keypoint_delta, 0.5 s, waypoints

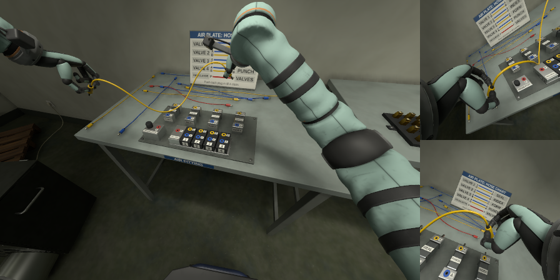R 50 182 471, -30 88 38, 38 -26 89, 3, tips 15 28 90, 16 49 91, 5 38 53. L -338 181 373, 20 98 -7, -12 -4 -99, 2, tips 14 -28 90, 18 -48 91, 5 -38 53. Base. Head 9 33. Camera 420, -2 72 69, 100 3 0

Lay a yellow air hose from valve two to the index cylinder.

R555540509455457539459462528t501506497i501494497m500500500 L588532502575474532569471523t502489495i501512493m500500500 B500500500
